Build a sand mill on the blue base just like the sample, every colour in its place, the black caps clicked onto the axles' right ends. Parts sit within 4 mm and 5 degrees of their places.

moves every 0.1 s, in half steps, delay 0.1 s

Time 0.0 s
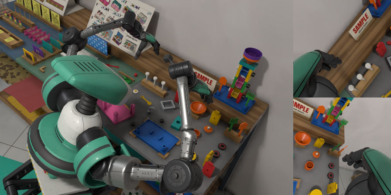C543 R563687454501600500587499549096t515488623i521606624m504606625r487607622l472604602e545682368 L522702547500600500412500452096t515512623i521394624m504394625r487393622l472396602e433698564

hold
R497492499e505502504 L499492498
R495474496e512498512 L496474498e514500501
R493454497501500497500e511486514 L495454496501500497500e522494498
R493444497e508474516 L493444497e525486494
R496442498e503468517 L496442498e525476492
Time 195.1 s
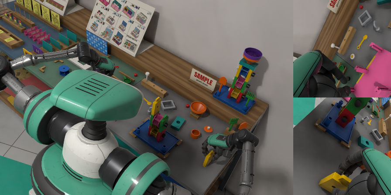C543 R595751442501600500428500569020t515529625i523564625m507564625r490540566l479539559e589714350 L474719518489597523410500457000t515463625i516443626m506457574r490460566l478461560e377685477

Rt500504500i500495500m500495500
Rt500505500i500495500m500495500
Rt500501500i500499500m500499500
Rt501509497i499497499m499497498r500500499
R500500500t502517494i499494497m499493496r500500497l500501498
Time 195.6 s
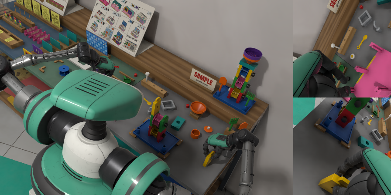C543 R595751442501600500428500569011t515532625i524559626m507558626r490540566l479539559e589713350 L474719518489597523410500457000t515463625i516443626m506457574r490460566l478461560e377685477

Rt502522492i498490496m499490495l501500497
Rr500500497l501500497
Ri498489496m500489495r500500497l501500498
Rr500500497l500500498
Rr500500497l500500498
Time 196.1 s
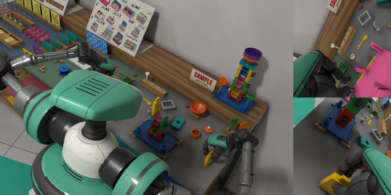C543 R595751442501600500428500569009t515535624i523559625m506558625r491540562l479539556e589714350 L474719518489597523410500457000t515463625i516443626m506457574r490460566l478461560e377685477

hold
Rr499501497l500501498
R500488500
R500468500e505484501
R493444504r500501499l500501499
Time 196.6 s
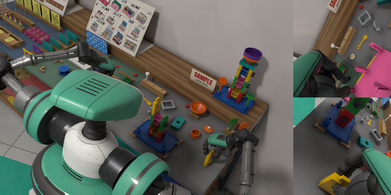C543 R595748442501600500428500569009t515534624i523558625m507558625r490540558l479540552e589712350 L474719518489597523410500457000t515463625i516443626m506457574r490460566l478461560e377685477

R479428512
R461418524500498500500
R445414533r500501499l500501499
R434414538498498501500
R429418541498496501500
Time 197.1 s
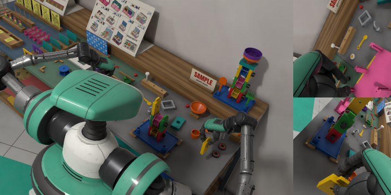C543 R586730448501600500427501568009t515534624i523558625m507558625r490542556l478542551e591709355 L474719518489597523410500457000t515463625i516443626m506457574r490460566l478461560e377685477

R424422544
R420428546501496502500e501478563
R416432546
R414438547500496500500
R411448549500496500500
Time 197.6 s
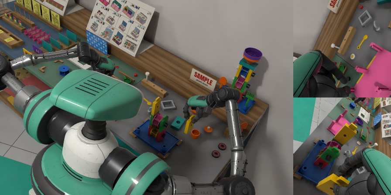C543 R566711459500600500425500566009t515534624i523558625m507558625r490542556l478542551e591704371 L474719518489597523410500457000t515463625i516443626m506457574r490460566l478461560e377685477

R408456553
R415474549501498502500
R431496537501496502500
R453510523
R478508511
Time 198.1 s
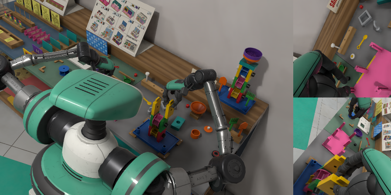C543 R545705470500600499423501564009t515534624i523558625m507558625r490542556l478542551e587701389 L474719518489597523410500457000t515463625i516443626m506457574r490460566l478461560e377685477

hold
hold
hold
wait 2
R500502500503498501500
R498506501505494501500
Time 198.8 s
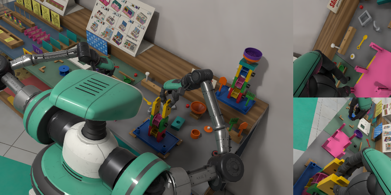C543 R544706471500600500423500564009t515534624i523558625m507558625r490542556l478542551e586702390 L474719518489597523410500457000t515463625i516443626m506457574r490460566l478461560e376685477

R497508499
R499508498502498503500e504502491
R500510500
R500510500
R500510500
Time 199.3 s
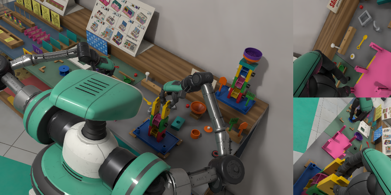C543 R543708471498600502421497561009t515534624i523558625m507558625r490542556l478542551e587703389 L474719518489597523410500457000t515463625i516443626m506457574r490460566l478461560e377685477

R500510500
R500510500
R499510498
R499508498
R500508500
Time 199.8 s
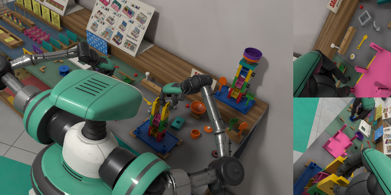C543 R543711471498600502421497561009t515534624i523558625m507558625r490542556l478542551e587704388 L474719518489597523410500457000t515463625i516443626m506457574r490460566l478461560e377685477

R500506500
hold
R500500500
hold
R500500500t502521492i499491497r500501499
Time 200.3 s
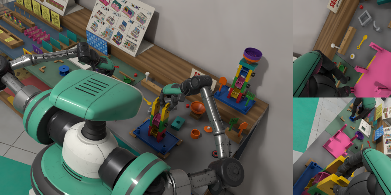C543 R543711471498600502421497562009t515534624i523558625m507558625r490542556l478542551e587704388 L474719518489597523410500457000t515463625i516443626m506457574r490460566l478461560e377685477

hold
hold
hold
Rt501515495i499493498m499492497 L521504520507500503500t500503500i500497500
Rt500504499i500498499m499498499 L546508542512502504500t500509500i499492500
Rt500499500i500501500m500501500 L569510561517502509500t500514500i499487500
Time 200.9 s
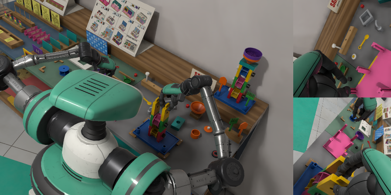C543 R543711471498600502421497561009t515534624i524558625m507558625r490543555l478542551e587704388 L477720520488596526410500457000t515465625i516442626m506457574r490460566l478461560e378686479

Rt500499500i500502500m500501500 L580508571522504510500i499488500
Rt500499500i500502500m500502500 L588506576525504511500
R502496499t500498500i500502500m500502500 L588506576528504511500e611552552
R501476497t500496500i500504500m500505500r500499502l500499501 L588506576529504513500t500501500e606534541
R499454498t500497500r500499504l500498504 L588508576529504513500e600524531
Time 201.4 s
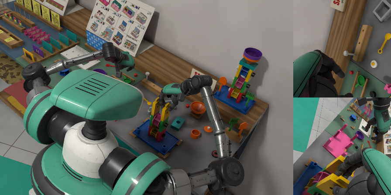C543 R543711471498600502421497561015t515531625i524561625m507561626r490543556l478542551e587704388 L497721540481588544408500460020t515477625i515428626m506457575r490460566l478461560e403706497

R500442500502502499500r500498507l501497504 L588512576531504512500
R508442493501506497500m499501500l501499505 L585520575531504512500
R530454468500524493500r500500502 L581532572531506512500
R554470442501544490500r500500502l500500503 L575542567530506510500
R569494425503554486500 L559546551526504508500
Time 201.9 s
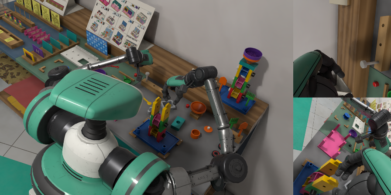C543 R547698467501600503429499570021t515529625i524564625m506565626r490541562l479540557e588698388 L519727560474573563407499463020t515478625i515428626m506457575r490460566l478461560e428711502

R575512420503554486500r500500502l500500502 L539542533519504505500
R575528420502552487500r500500502e513500375 L519528516511502503500
R573536423502550487500e503496374 L504512507505502501500
R573540423502548487500
R573544423501546490500
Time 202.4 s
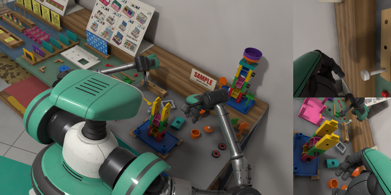C543 R567704447514599503468502595021t515529625i524564625m506565626r490540565l478539559e593697358 L526734566472564571407499464020t515478625i515428626m506457575r490460566l478461560e437714501

R573544423501546490500
R571546424500546488500
R571544424502544487500
R570540427503540489500
R559532439502534492500
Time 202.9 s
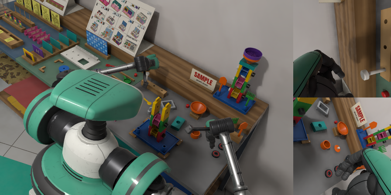C543 R586715428523597497509501600021t515529625i524564625m506565626r490540566l478539559e584693327 L526734566473564572407500465020t515478625i515428626m506457575r490460566l478461560e436714502

R545522454500526493500
R525512476
R509504492499504498500
hold
hold
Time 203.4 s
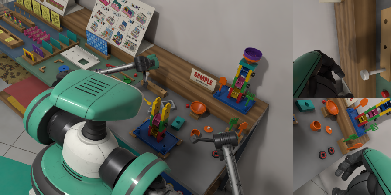C543 R594719420526596494524500597021t515529625i524564625m506565626r490540566l478539559e576686315 L526734566473564572407500465020t515478625i515428626m506457575r490460566l478461560e436714502

L509516499
L515534498
L515548498
L507546500
L502540499
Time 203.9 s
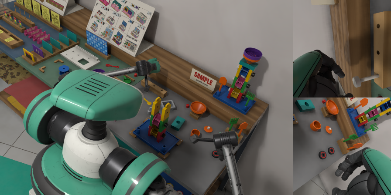C543 R594719420526596494524500597021t515529625i524564625m506565626r490540566l478539559e576687316 L528741566472564571407500464020t515478625i515428626m506457575r490460566l478461560e438716501

L499526498501500497500e496504498
L499514498
hold
hold
hold
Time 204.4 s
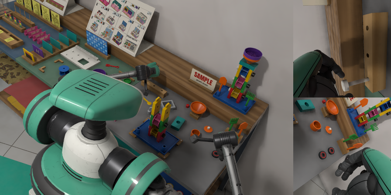C543 R594719420526596494524500597021t515529625i524564625m506565626r490540566l478539559e576686316 L528746566473564572407501464020t515478625i515428626m506457575r490460566l478461560e438718500

hold
L500498500
hold
L501498502
hold
L500498500
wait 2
L497500499t500494500i500506500
hold
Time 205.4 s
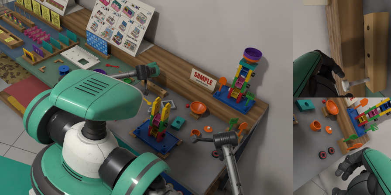C543 R594719420526596494524500597021t515529625i524564625m506565626r490540566l478539559e576686316 L528745566473564572407501464020t515477625i515428626m506457575r490460566l478461560e438718500

Lt500494500i500506500
L499500498t500495500i500506500
Lt500496500i501506500
Lt500500499i500502500
Lt500495498i500505498m500500499r500500499l501500499
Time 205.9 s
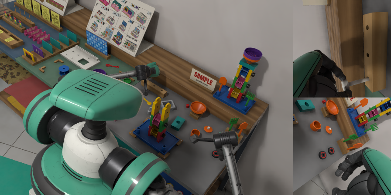C543 R594719420526596494524500597021t515529625i524564625m506565626r490540566l478539559e576686316 L528746566473564572407501464009t515471625i515436626m506457574r490460566l478461560e438718500

Lt501491497i501509497m500500497r500500497l501500497
Lt501488497i502512496
Lm500500497r500500497l501500497
Lm500500497r500500497l501499497
Lm500500497r500500497
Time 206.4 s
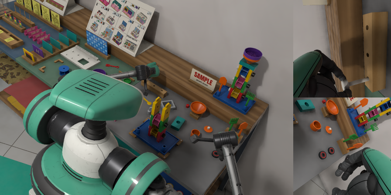C543 R594719420526596494524500597021t515529625i524564625m506565626r490540566l478539559e576686316 L528746566473564572407501464008t515469624i515438625m506456571r490460562l479461556e438718500

Ri500501500 Lm500500497r500500497l500500498
Rt500496501i499506502m500496497 Lm500500497r500499497l500500498
Rt499484502i497520503m499485485
Rt500470501i495531500m499479468 Lm500500497r500499498l500499498
Rt500466498i495532497m500485458
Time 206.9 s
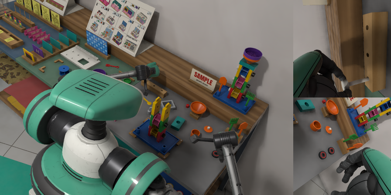C543 R594719420526596494524500597033t514518626i522579628m505553614r490540566l478539559e576686316 L528746566473564572407501464008t515469624i515438625m507456567r490459558l479460553e438718500

Rt501476496i494520495 Lm500500497r500499498l500499499
Ri496509497m501499487
Rm501500495
Rm500501496 Lm500499499r499498499l500499499
hold
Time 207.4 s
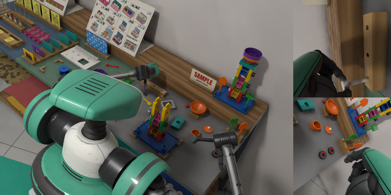C543 R594719420526596494524500597070t515488623i515605623m506543576r490540566l478539559e576686316 L528746566473564572407501464008t515469624i515438625m507456563r490458556l478459551e438718500

hold
hold
R500476500t500507501i500492502 L500478500
R500452500t500513501i500488502 L500456500
R500428500t500515501 L500440500
R500420500t499507500i499494500 L496438498
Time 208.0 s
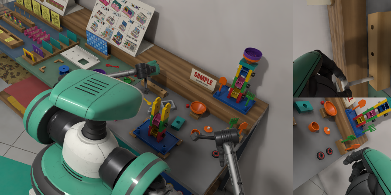C543 R595715420526596494524500597060t516495624i515598625m506544574r490540566l478539559e577687317 L528742566473564572407501464008t515469624i515438625m507455562r490457555l478458550e438717500

R500426500t499504500i499495500 L478436495
R500446500t500505500i500496500 L455434487
R498470501t501512501i501490501m500500498r500500498l501500498 L429438480
Rt500500501i500499500m501500500r500500501l501500500 L412446474
Rt500497500i500501500m500500501 L399458472498498501500e404474495
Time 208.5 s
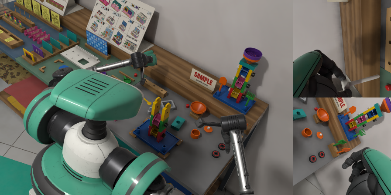C543 R595699420526596494524500597042t515508625i515587626m506544574r490540565l479539559e582689323 L520725564474564572406501465008t515469624i515438625m507455562r490457556l478458550e430712502

Rm500500501 L396466471
Rt500498499 L394474471
L394478471
L391482470
L393482469
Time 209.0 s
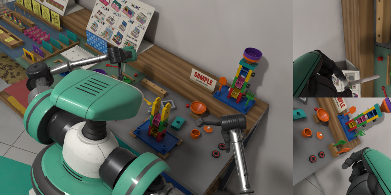C543 R594699420526596494524500597046t515505624i515588626m506544574r490540566l479539559e582690324 L491716555473564572406501465008t515469624i515438625m507455562r490457555l478458550e398702495

L393482469
L398482470
L416484476
L436486483
L464492491499500498500
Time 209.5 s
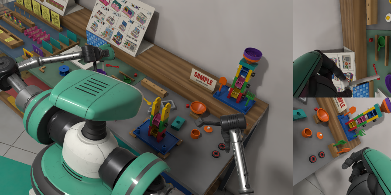C543 R594699420526596494524500597046t515505624i515588626m506544574r490540566l479539559e582690324 L468713548473564572407500464008t515469624i515438625m507455562r490457556l478458550e379688480

hold
R500500500
L500500500498498501500
hold
hold
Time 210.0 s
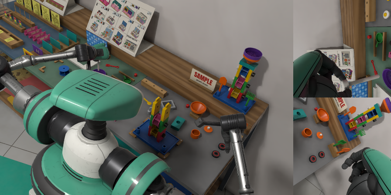C543 R594699420526596494524500597046t515505624i515588626m506544574r490540566l479539559e582690324 L464712547473564571407500464008t515469624i515438625m507455562r490457556l478458550e375684476

hold
B499504500
B498510500
L497500502 B498517500
R495496503500500500500 B497524500
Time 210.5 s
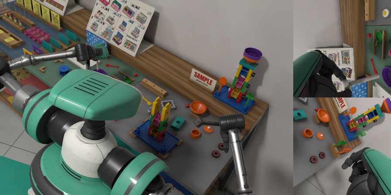C543 R593700421526596494524500597046t515505624i515588626m506544574r490540566l479539559e580690324 L462711548472564571407500464008t515469624i515438625m507455562r490457556l478458550e374685477

B495531500
B494537500
B493542500
B493548500
B492552500
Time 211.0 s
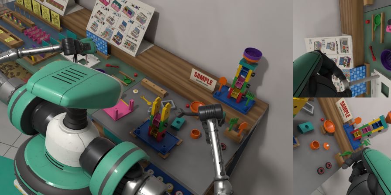C543 R577699430525597494524500597046t515505624i515588626m506544574r490540566l479539559e566690333 L446712558472564571407500464008t515469624i515438625m507455562r490457556l478458550e360685485

B491555500
B490558500
B491560499
R497498499 B491561499
B491560500
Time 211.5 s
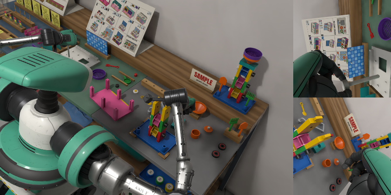C543 R551699445526596494524500597046t515505624i515588626m506544574r490540566l479539559e541690347 L420711573472564571407500464008t515469624i515438625m507455562r490457556l478458550e335685500

B491559500
B491557500
B491554500
B491551502
L494512513499500498500 B492547500
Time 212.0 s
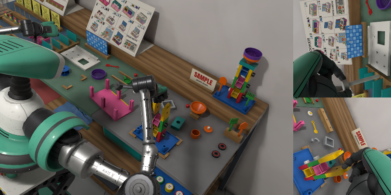C543 R526699457525597495524499597046t515505624i515588626m506544574r490540566l479539559e515690363 L396710585472564572407500464008t515469624i515438625m507455562r490457555l478458550e309684515

B494542499
B495537498
B496528500
L495490484 B496520500
B497512500
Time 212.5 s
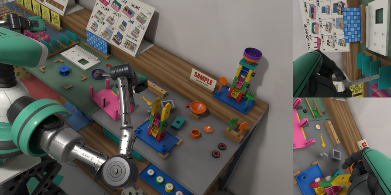C543 R508699469526596494524500597046t515505624i515588626m506544574r490540566l479539559e498690374 L378711597473564572407501464008t515469624i515438625m507455562r490457555l478458550e290683523

B499506500
hold
hold
hold
hold
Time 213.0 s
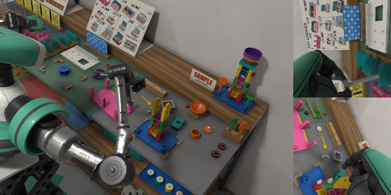C543 R507699471525597494524500597046t515505624i515588626m506544574r490540566l479539559e495690375 L377711598473564571407500464008t515469624i515438625m507455562r490457556l478458550e286683525

hold
hold
hold
hold
hold
hold
